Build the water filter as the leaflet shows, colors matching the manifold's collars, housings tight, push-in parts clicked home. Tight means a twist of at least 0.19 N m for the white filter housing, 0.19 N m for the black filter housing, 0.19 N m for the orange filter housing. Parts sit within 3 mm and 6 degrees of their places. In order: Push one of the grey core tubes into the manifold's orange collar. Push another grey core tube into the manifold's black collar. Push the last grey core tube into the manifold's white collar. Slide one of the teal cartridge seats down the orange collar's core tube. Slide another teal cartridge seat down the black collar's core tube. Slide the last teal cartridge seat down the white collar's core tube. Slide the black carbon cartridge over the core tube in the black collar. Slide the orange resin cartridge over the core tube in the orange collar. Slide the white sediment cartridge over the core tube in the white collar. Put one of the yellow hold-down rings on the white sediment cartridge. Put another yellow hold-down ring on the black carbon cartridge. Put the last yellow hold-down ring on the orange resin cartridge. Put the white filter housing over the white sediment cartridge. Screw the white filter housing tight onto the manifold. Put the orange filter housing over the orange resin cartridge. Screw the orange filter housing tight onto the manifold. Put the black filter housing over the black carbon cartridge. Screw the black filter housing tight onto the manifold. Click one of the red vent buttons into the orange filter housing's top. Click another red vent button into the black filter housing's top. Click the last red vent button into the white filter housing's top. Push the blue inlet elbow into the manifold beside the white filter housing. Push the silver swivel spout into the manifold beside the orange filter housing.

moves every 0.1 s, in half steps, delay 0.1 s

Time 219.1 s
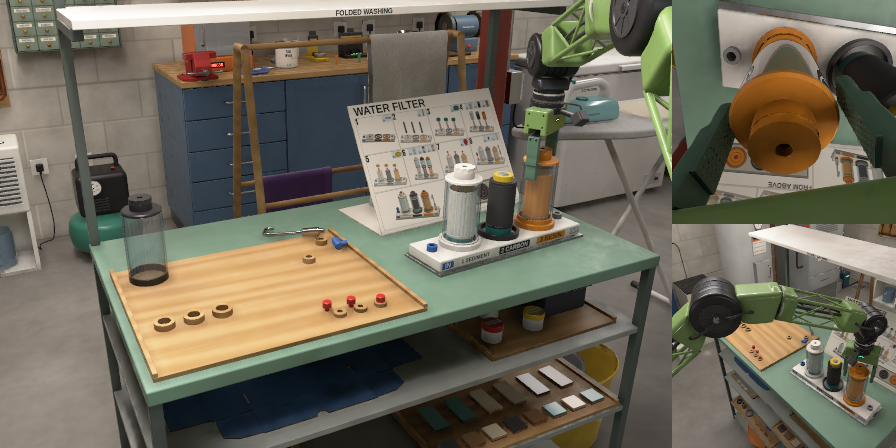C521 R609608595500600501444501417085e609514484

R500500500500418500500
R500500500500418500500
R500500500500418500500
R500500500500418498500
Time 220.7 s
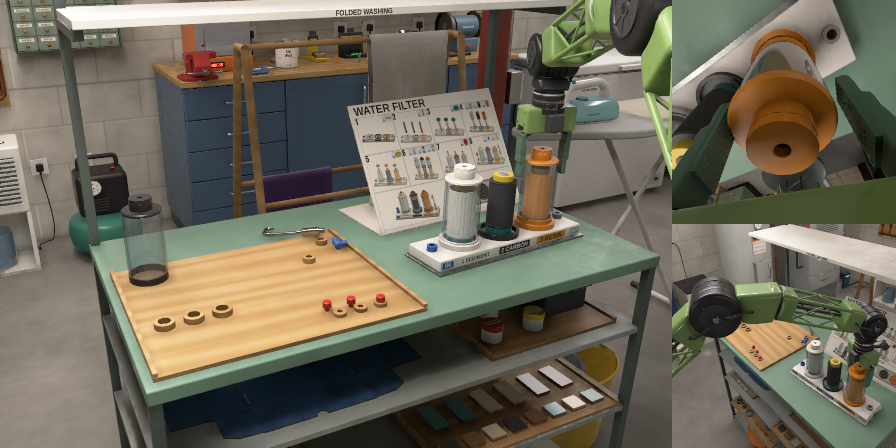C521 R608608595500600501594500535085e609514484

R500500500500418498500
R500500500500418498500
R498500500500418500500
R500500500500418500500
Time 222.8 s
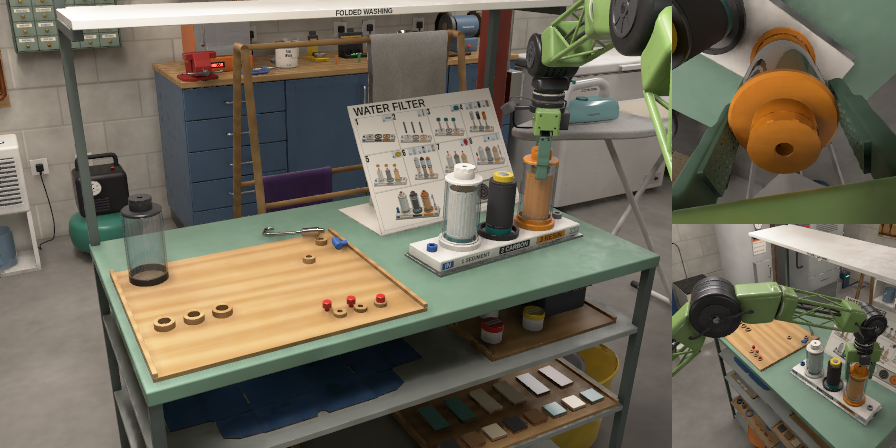C521 R609608595501600501531499595074e609514483

R500500502500584502500
R500500502500584502500
R498500502500582502500
R498500502502582502500
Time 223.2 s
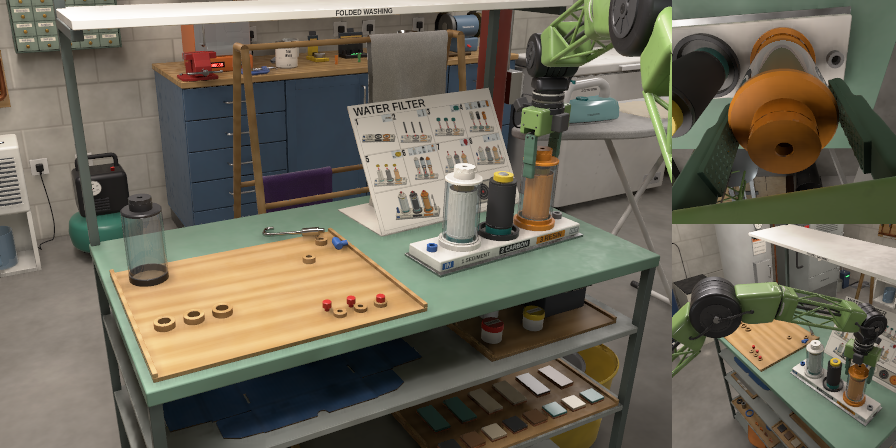C521 R609608595501600500581499559074e609514484

R500500502502584502500
R500500502502584502500
R500500502500584502500
R500500502500584502500
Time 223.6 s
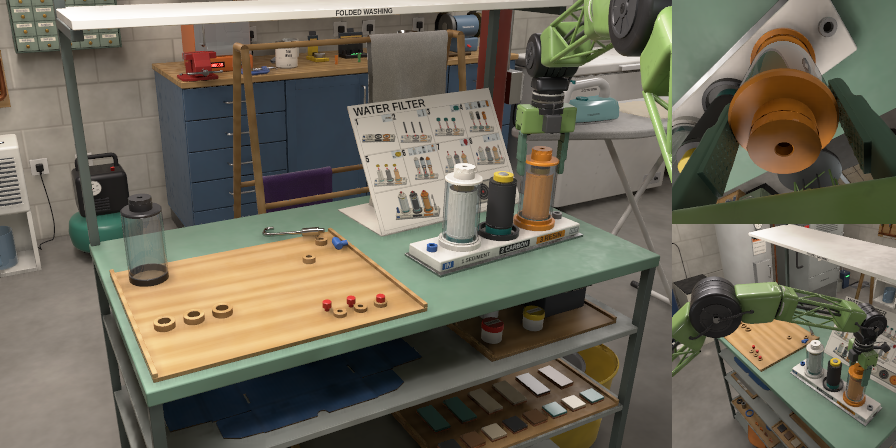C521 R609608595501600500600499493074e609514484

R500500502502584502500
R500500502502584502500
R500500502502584502500
R500500502502584502500
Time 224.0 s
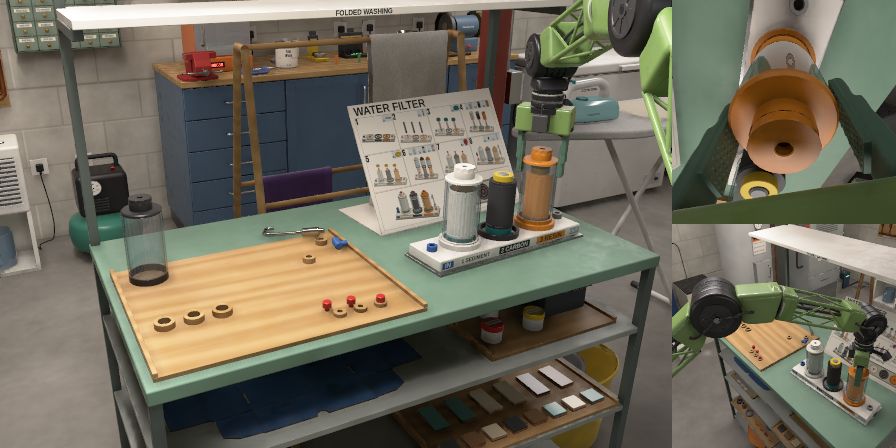C521 R608608595501600500577499436073e609514484

R500500502502582502500
R500500502502582502500
R500500502504584502500
R502500502504584502500
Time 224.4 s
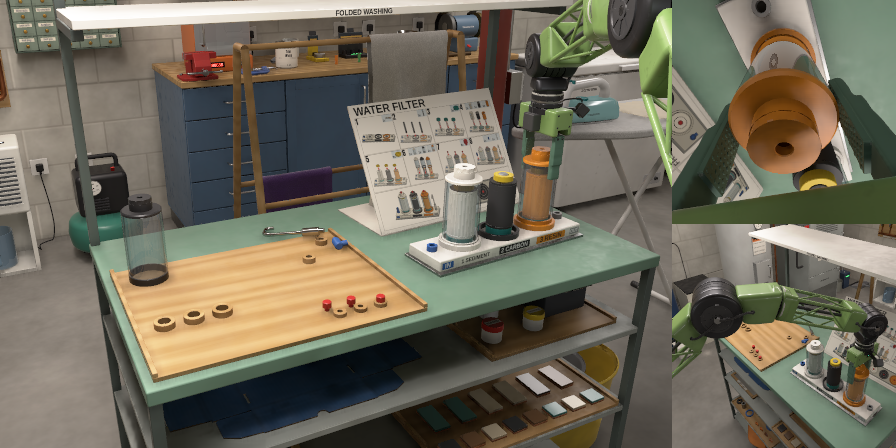C521 R608608595501600499533499406073e609515484

R502500502504584502500
R502500502504584500500
R502500502504584500500
R502500502504584500500
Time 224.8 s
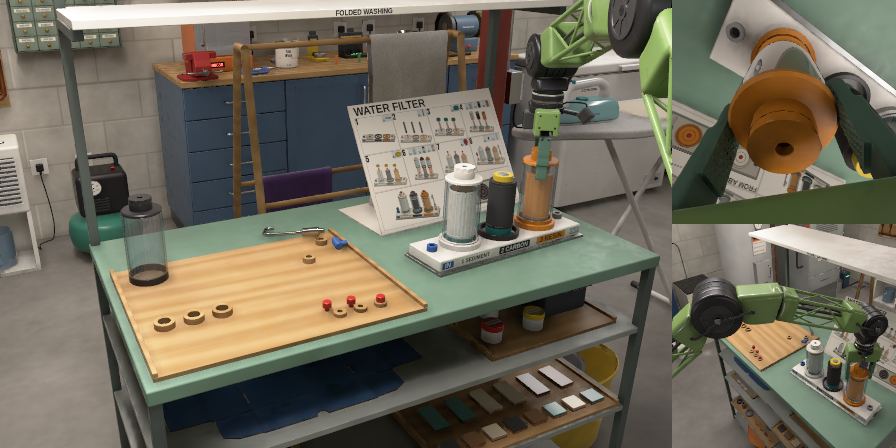C521 R608608595500600499464499407073e609515484

R502500502504584500500
R502500502504584500500
R502500500502584500500
R502500500502568498511
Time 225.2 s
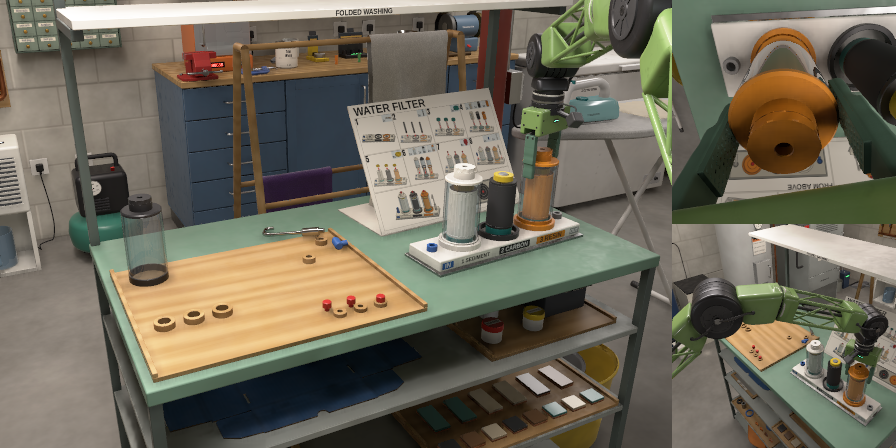C521 R608608595500600500421499439073e609515484

R502500500502534498500
hold
hold
R498500500500484500500
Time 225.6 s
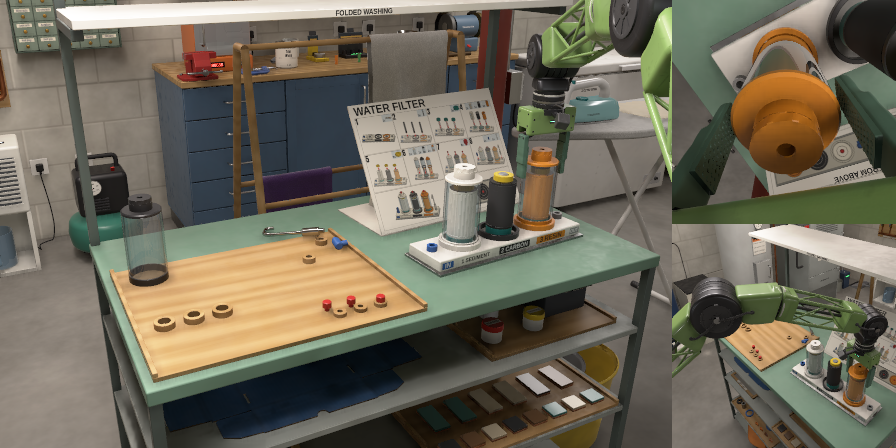C521 R609608595500600500406500467085e609514484

R500500500500452500500
R500500500500426500500
R500500500500418500500
R500500500500416500500
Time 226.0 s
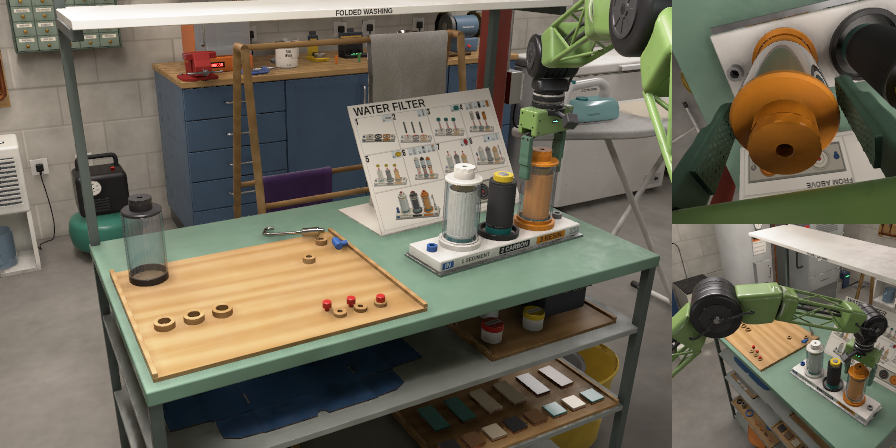C521 R609608595500600501421500439085e609514484

R500500500500416500500
R500500500500418498500
R500500500500418498500
R500500500500416500500
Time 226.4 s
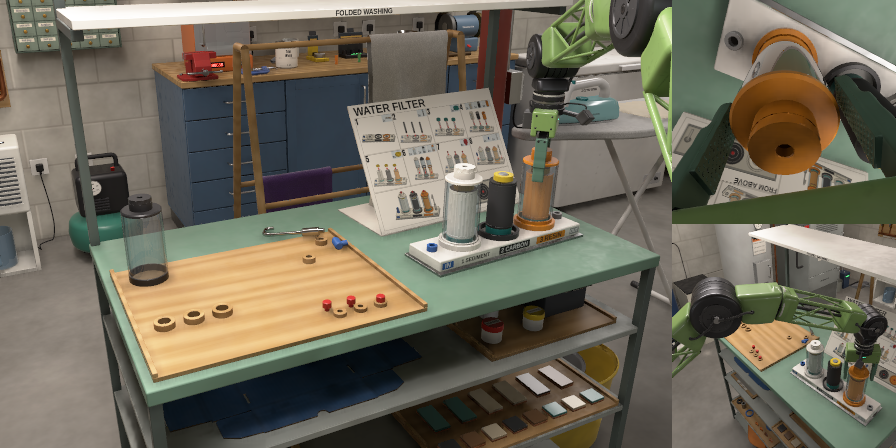C521 R609608595500600501471501404085e609514484

R500500500500416500500
R500500500500418500500
R500500500500418500500
R500500500500416500500
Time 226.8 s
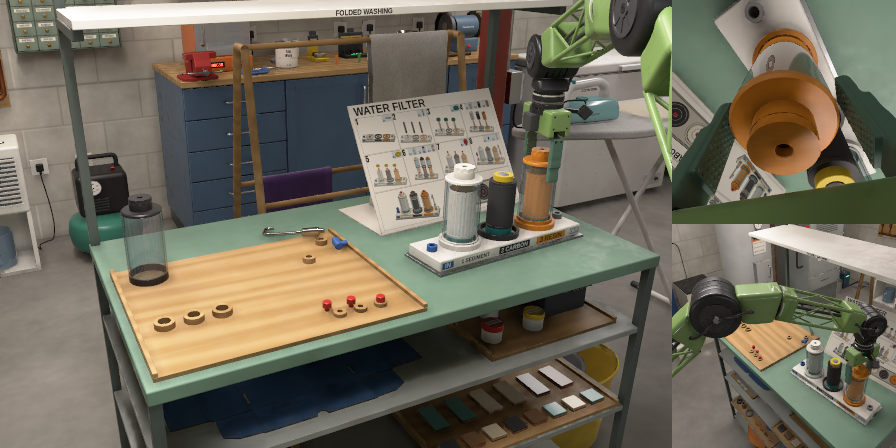C521 R608608595500600501532501405085e609514484

R500500500500416498500
R500500500500416498500
R500500500500418500500
R500500500500418500500
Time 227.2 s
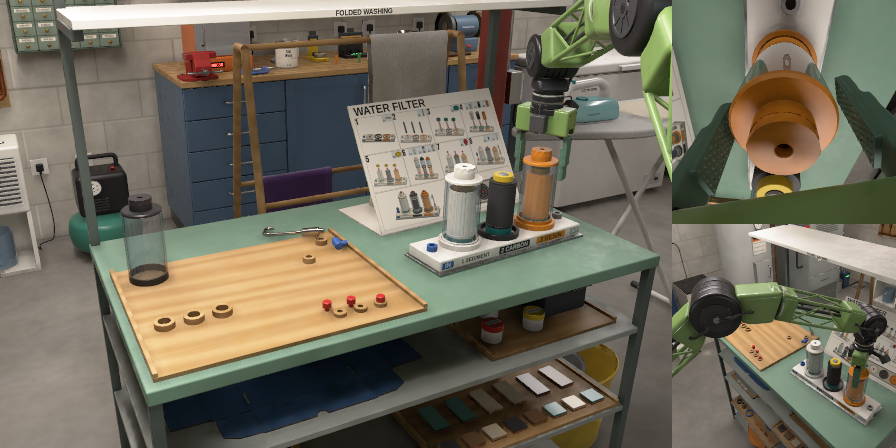C521 R609609595500600501581500442085e609514484

R500500500500416498500
R500500500500416498500
R500500500498418500500
R500500500498418500500
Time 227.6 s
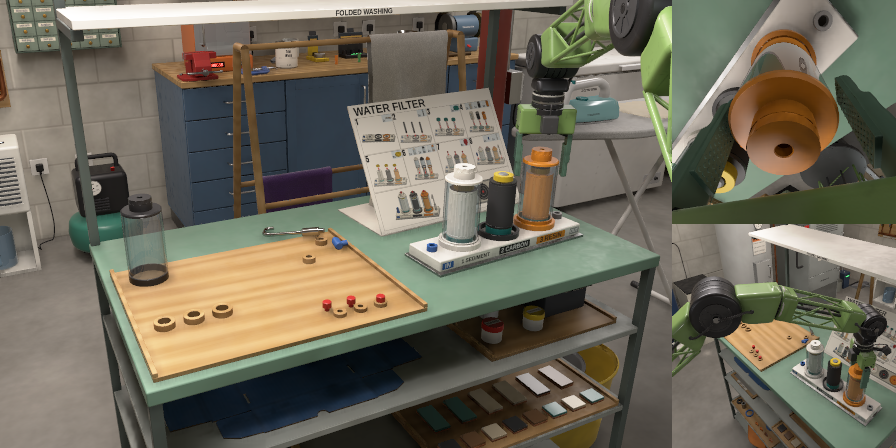C521 R609608595500600501600500508085e609514484

R500500500500416500500
R500500500500416500500
R500500500500418498500
R500502500500418498500
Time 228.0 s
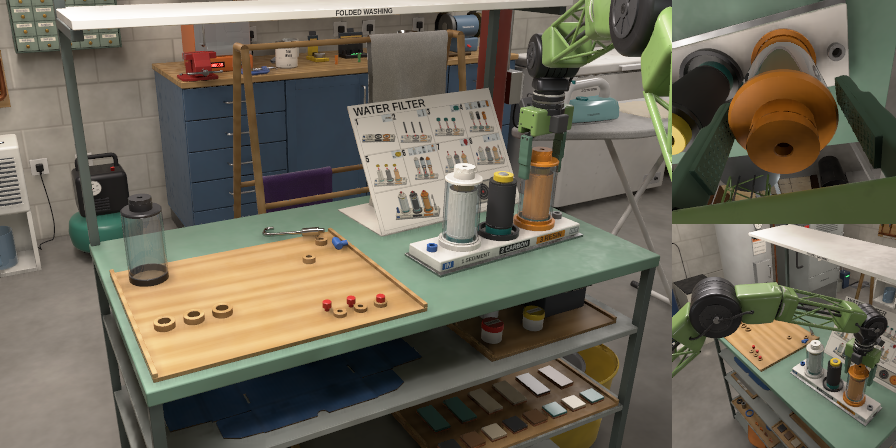C521 R609608595500600500577500564085e609514484

R500498500500416500500
R500500502500416500500
R500502500500416500500
R498500498500420500500
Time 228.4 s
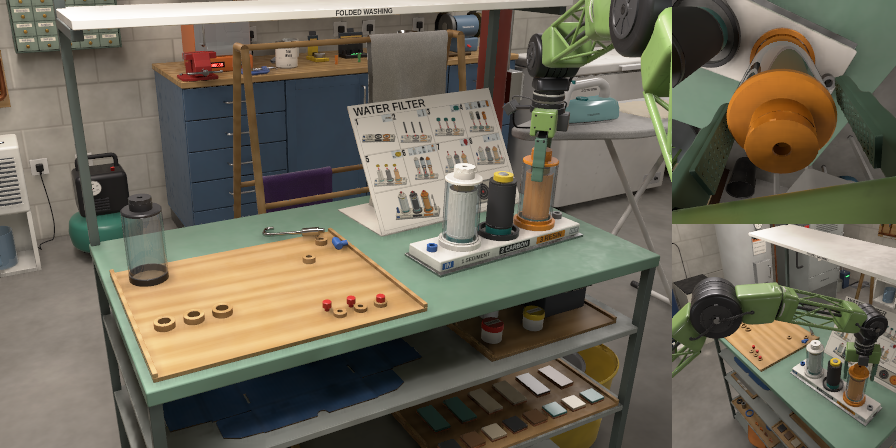C521 R609609596500600501525499597085e609514484

R500498500500446500500
R500500500500478500500
hold
R500500500500500500477
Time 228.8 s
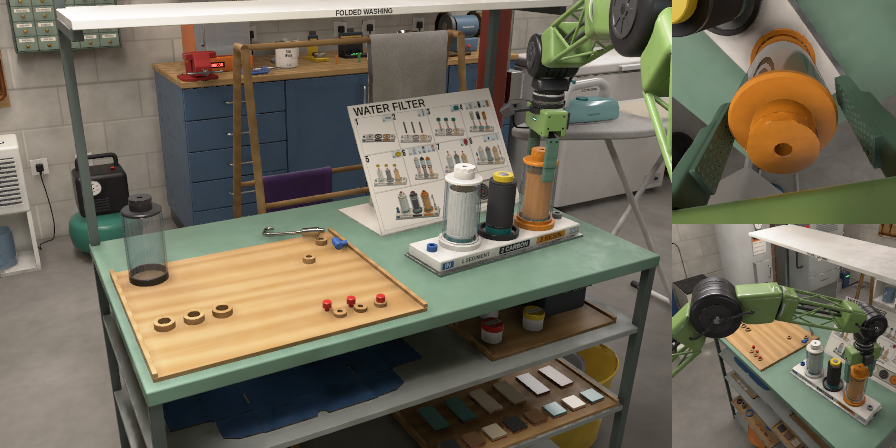C521 R608608595500600501493499600085e609514484

hold
hold
hold
hold
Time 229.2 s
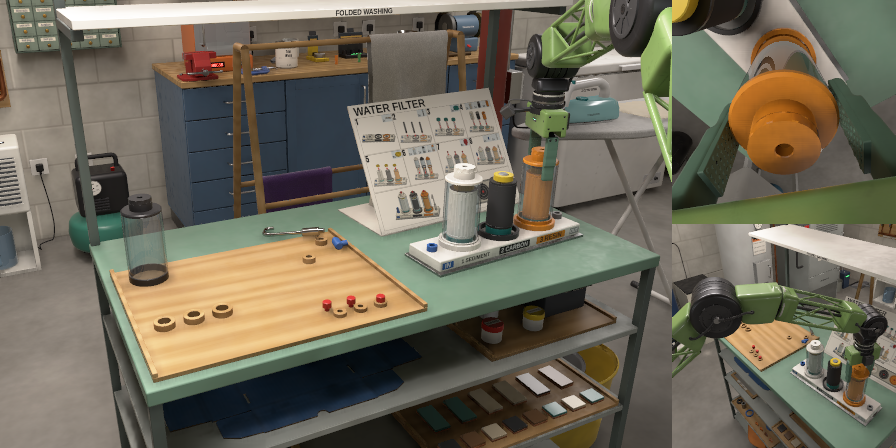C521 R608609595500600500493500600073e609514484

hold
R500500502500534500500
R500500502500570500500
R500500502500584500500
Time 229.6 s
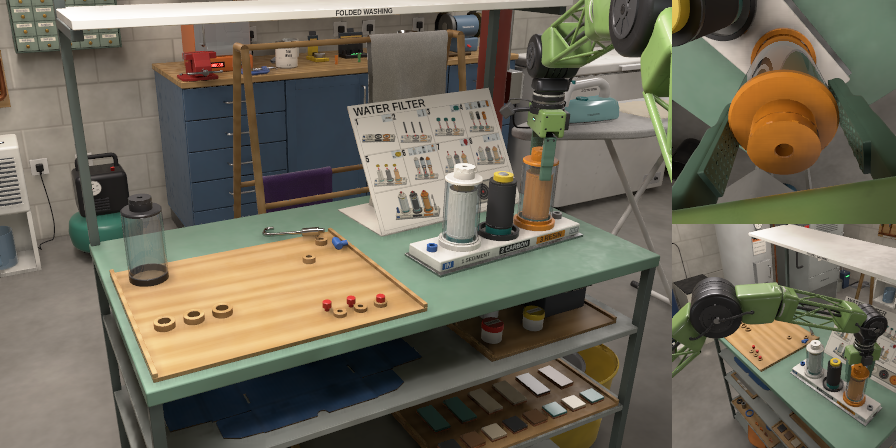C521 R608609595500600500517500599073e609514484

R500500502500584500500
R500500502500584500500
R500500502500584500500
R500500502502584500500
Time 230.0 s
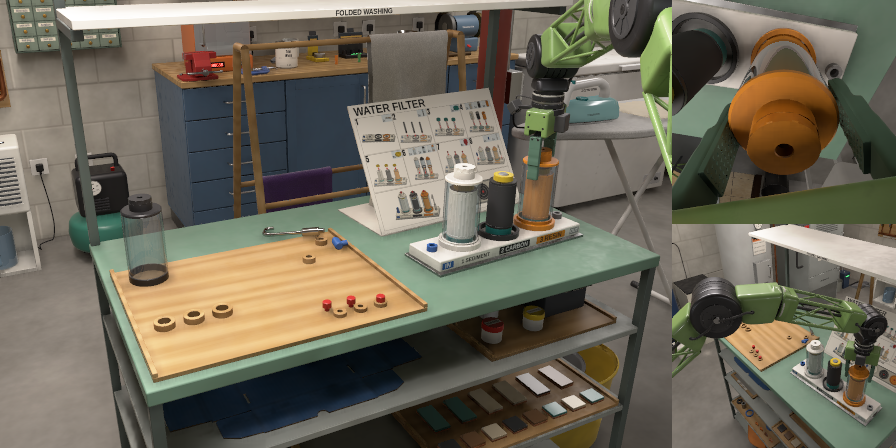C521 R609609595500600500565500576073e609514484

R500500502502584500500
R500500502502584500500
R500500502502584500500
R500500502502584500500
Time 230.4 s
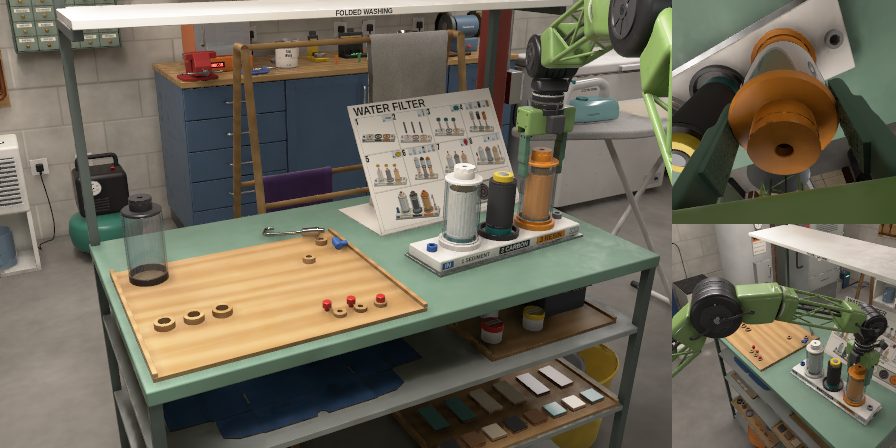C521 R608609595500600500597500524073e609514484

R500500502502584500500
R500500502502584500500
R500500502502584500500
R500500502502584500500
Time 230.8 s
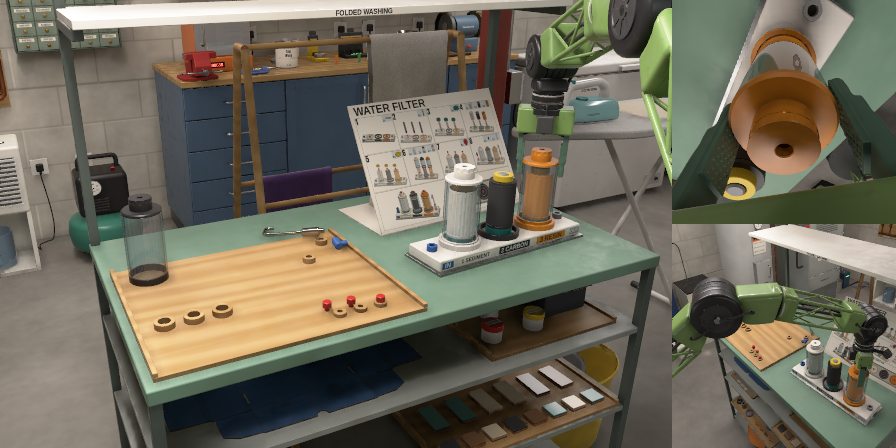C521 R608609595500600500590500456073e609515484

R500500502502586500500
R500500502502586500500
R500500502502584500500
R500500502502584500500
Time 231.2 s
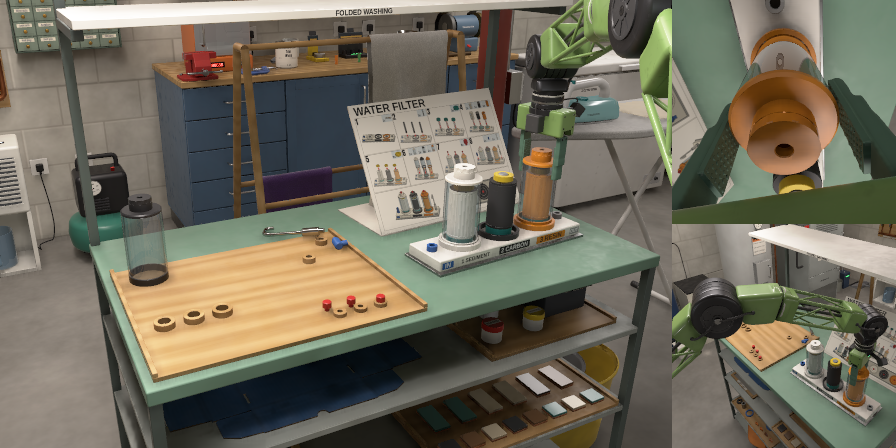C521 R608609595500600500547500412073e609515484

R500500502502584500500
R500500502502584500500
R500500502504584500500
R500500502504584500500
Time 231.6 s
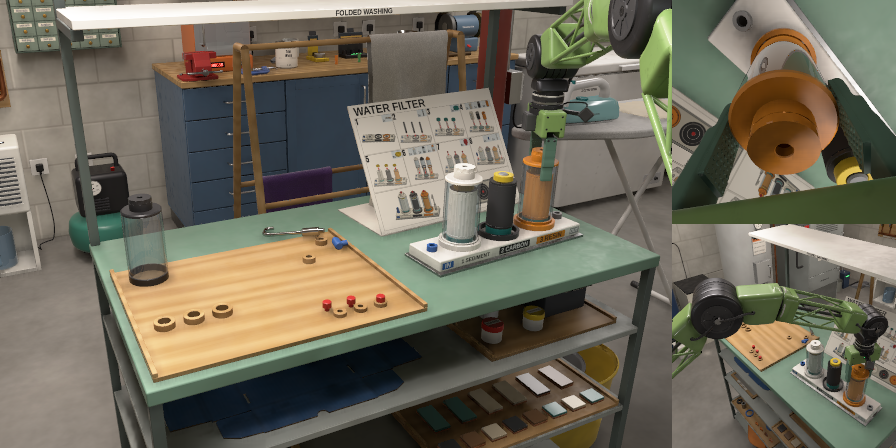C521 R608609595500600500486500401073e609515484

R500500502502584500500
R500500502502584500500
R500500502502582500500
R500500502502582500500
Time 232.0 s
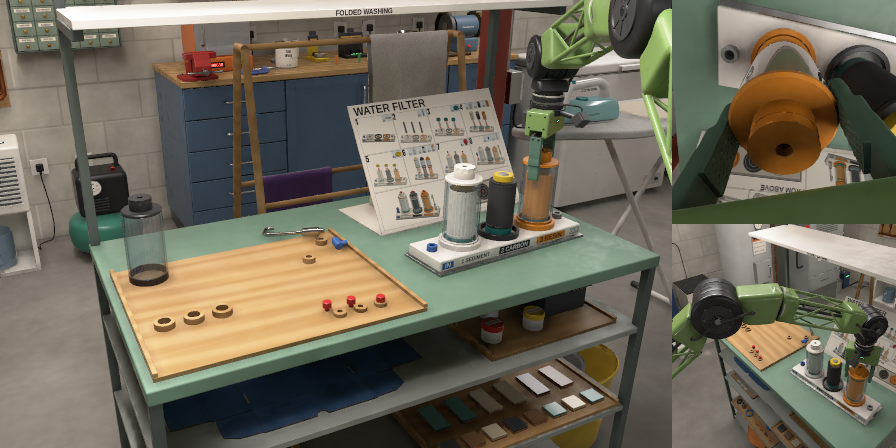C521 R608609595500600500437499422073e609515484

R500500502502584498500
R500500502502568498512
R500500502502536498500
hold
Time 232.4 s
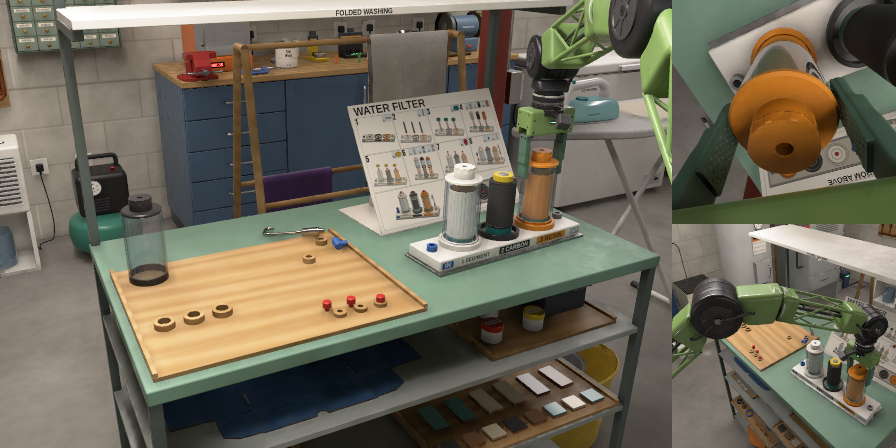C521 R608609596500600500406500466085e609515484

hold
R502500500500484500500
R502500500500452500500
R500500500500426500500
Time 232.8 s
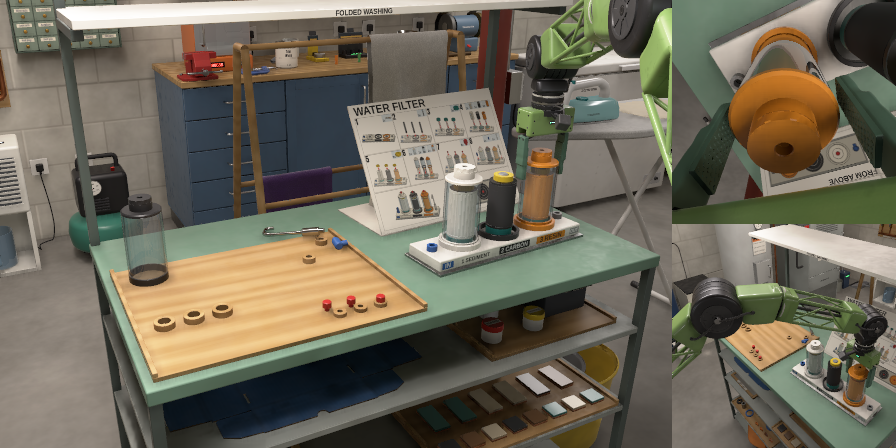C521 R609609596500600500409500458085e609515484

R498500498500418500500
R500500500500418500500
R500500500500418500500
R500500500500416500500
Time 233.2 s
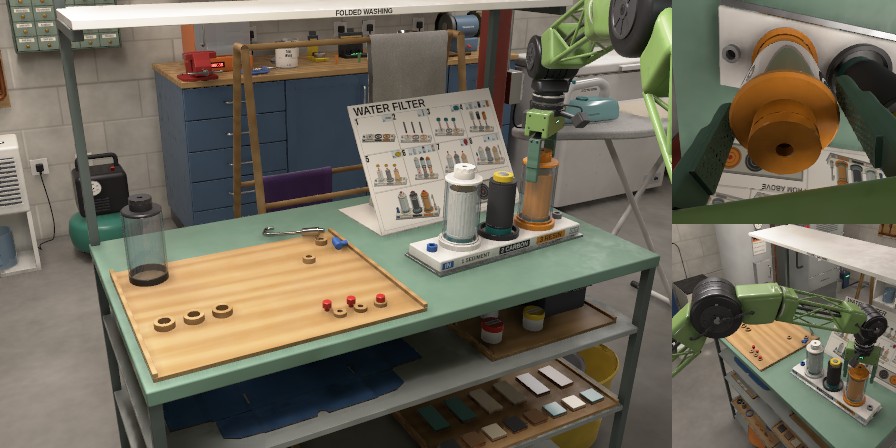C521 R609609596500600501449501414085e609514484

R500500500500416498500
R500500500500418498500
R500500500500418500500
R500500500500418500500
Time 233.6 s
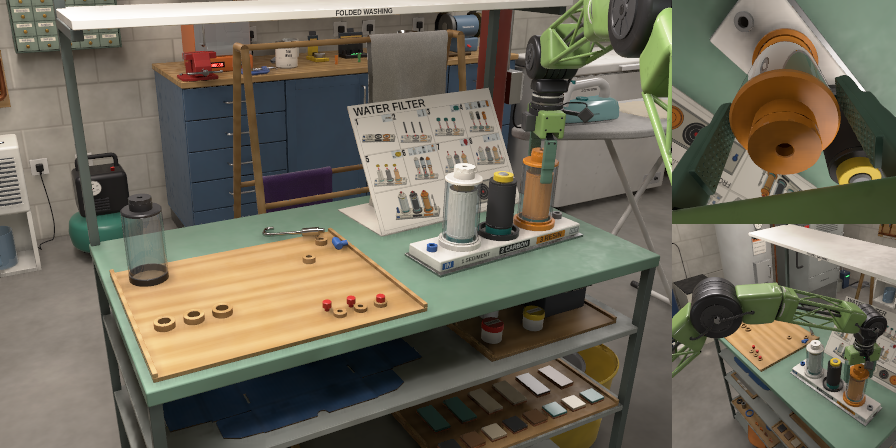C521 R608609596500600501516501401085e609514484

R500500500500418500500
R500500500500418500500
R502500500500418500500
R500500500500418498500
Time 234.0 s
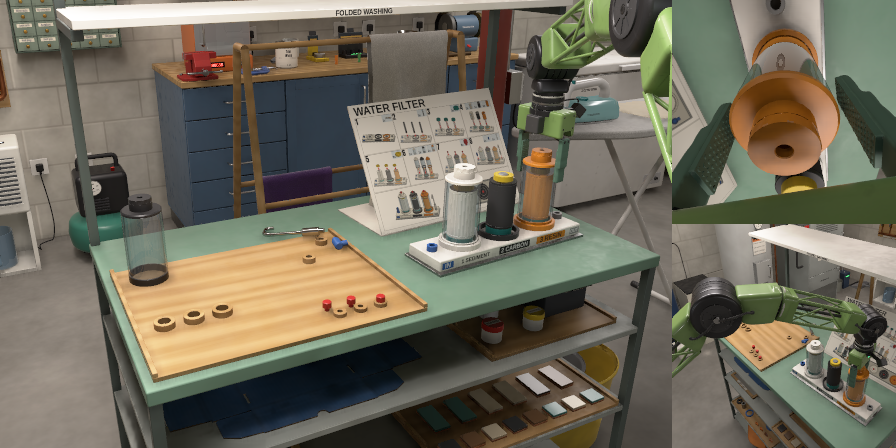C521 R609609595500600501564501423085e609514484

R498500500500418498500
R500500500500418500500
R502500500500418500500
R500500500500418498500
